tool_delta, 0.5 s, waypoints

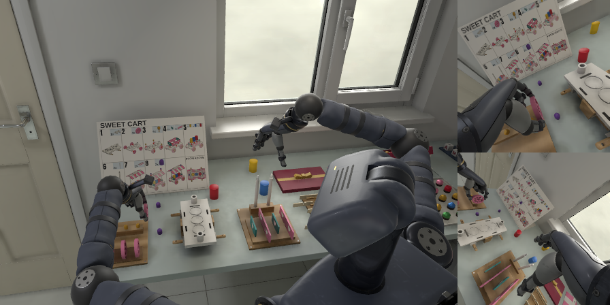R 139 556 885, 0 100 0, -64 0 77, 96, tips 15 -12 123, 21 106 124, 4 106 125, -13 107 122, -28 104 102. L -263 771 860, 29 96 5, 19 0 -98, 34, tips 15 -12 124, 14 -79 125, 6 -44 63, -10 -41 57, -21 -40 52. Base. Camera 868, 1 53 85, 100 -2 0

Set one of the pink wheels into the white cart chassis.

R500500500t500500500 L543467563501500500485t501483498i502517497m500500500r500499499l500499499 B500500500
